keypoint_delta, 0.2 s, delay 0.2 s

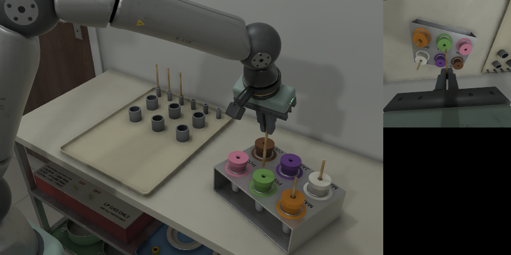R 150 489 698, 20 94 28, -82 0 58, 4. Base. Camera 735, -1 57 82, 100 2 0

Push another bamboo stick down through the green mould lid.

R503507493496499502503499497 B500500500
